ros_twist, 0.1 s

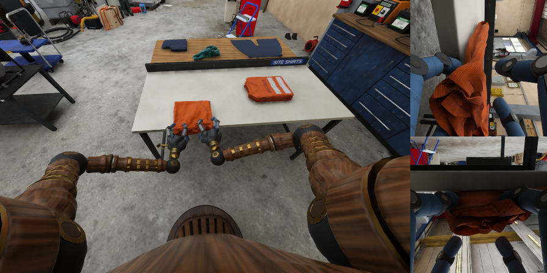R 701 -72 45, 98 11 -18, 5 71 70, 82, tips 0 -51 179, 51 0 179, 0 51 179, -51 0 179. L 697 118 27, 99 -10 -9, 13 70 71, 69, tips 0 44 179, 44 0 178, 0 -44 179, -45 0 179. Base. Head -5 55. Camera 108 -6 760, 57 -5 -82, -9 -100 0

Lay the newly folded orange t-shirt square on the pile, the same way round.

right_twist: {linear: {x: 0.017, y: 0.001, z: 0.006}, angular: {x: 0.00, y: 0.27, z: -0.01}}
right_gripper: {position: 0.082}
right_thumb: {thumb_x: 0.000, thumb_y: 0.000, thumb_z: 0.000}
right_index: {index_x: 0.000, index_y: 0.000, index_z: 0.000}
right_middle: {middle_x: 0.000, middle_y: 0.000, middle_z: 0.000}
right_ring: {ring_x: 0.000, ring_y: 0.000, ring_z: 0.000}
left_twist: {linear: {x: 0.008, y: 0.001, z: 0.012}, angular: {x: 0.01, y: 0.12, z: 0.00}}
left_gripper: {position: 0.069}
left_thumb: {thumb_x: 0.000, thumb_y: 0.000, thumb_z: 0.000}
left_index: {index_x: 0.000, index_y: 0.000, index_z: 0.000}
left_middle: {middle_x: 0.000, middle_y: 0.000, middle_z: 0.000}
left_ring: {ring_x: 0.000, ring_y: 0.000, ring_z: 0.000}
cmd_vel: {linear: {x: 0.000, y: 0.000}, angular: {z: 0.00}}
head: {pan: 0.00, tilt: 0.00}
